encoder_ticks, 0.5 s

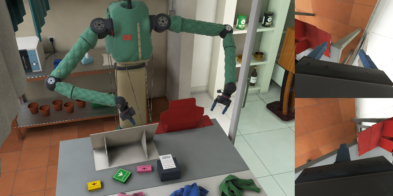R joints 44 48 -83 117 53 -54 69, 562 -79 817, 10 42 -90, -2 91 42, 0. L joints 30 81 -67 98 106 -45 -1, 563 587 818, 10 -42 -90, 2 91 -42, 100. Torso joints 845. Base. Camera 2221 -292 2138, -82 16 -55, 20 98 -2
2549,2594,1108,3377,2654,1434,2836,0,2388,2973,1288,3160,3257,1539,2035,100,845,0,0,2048

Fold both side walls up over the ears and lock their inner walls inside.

2521,2534,1095,3306,2620,1457,2829,56,2368,2920,1273,3143,3200,1579,2074,51,846,0,0,2048
